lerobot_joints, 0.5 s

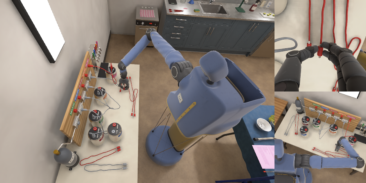R joints 2 87 -37 111 -58 -15 -53, 432 -646 63, 0 0 -100, -95 33 0, 9, tips 0 -17 176, 15 13 178, -15 17 178. Torso joints 814. Base. Camera 657 349 1460, -21 -53 -82, -95 29 6
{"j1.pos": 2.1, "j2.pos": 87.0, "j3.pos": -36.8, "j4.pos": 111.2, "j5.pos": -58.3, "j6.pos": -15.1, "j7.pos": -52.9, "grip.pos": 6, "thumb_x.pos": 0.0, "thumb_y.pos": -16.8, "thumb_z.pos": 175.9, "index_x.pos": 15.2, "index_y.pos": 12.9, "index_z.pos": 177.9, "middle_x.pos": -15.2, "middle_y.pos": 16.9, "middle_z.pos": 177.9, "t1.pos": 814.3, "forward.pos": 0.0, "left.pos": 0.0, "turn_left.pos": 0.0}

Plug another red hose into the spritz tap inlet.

{"j1.pos": 1.5, "j2.pos": 90.6, "j3.pos": -36.7, "j4.pos": 112.0, "j5.pos": -55.1, "j6.pos": -8.3, "j7.pos": -51.8, "grip.pos": 0, "thumb_x.pos": 0.0, "thumb_y.pos": 7.5, "thumb_z.pos": 163.6, "index_x.pos": 15.2, "index_y.pos": -5.9, "index_z.pos": 169.2, "middle_x.pos": -15.2, "middle_y.pos": -2.9, "middle_z.pos": 169.0, "t1.pos": 814.6, "forward.pos": 0.0, "left.pos": 0.0, "turn_left.pos": 0.0}
